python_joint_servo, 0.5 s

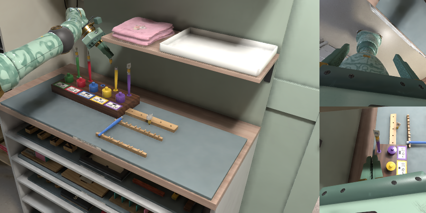R joints 104 26 -103 42 108 -135 -21, 620 -454 1080, -12 -71 -69, -99 16 1, 3. L joints 133 13 -87 100 164 -116 128, 349 -2 1213, 0 0 -100, 0 -100 0, 110. Torso joints 323. Base. Camera -634 -789 1609, 85 7 -52, 11 -99 5
right.servo_j([1.816, 0.452, -1.792, 0.730, 1.890, -2.354, -0.370])
right.gripper.move(0.003)
left.servo_j([2.313, 0.229, -1.512, 1.743, 2.868, -2.026, 2.234])
left.gripper.move(0.110)
torso.move(0.323)
base.move(0.000, 0.000, 0.000)

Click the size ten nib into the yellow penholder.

right.servo_j([1.800, 0.494, -1.782, 0.729, 1.824, -2.293, -0.437])
right.gripper.move(0.000)
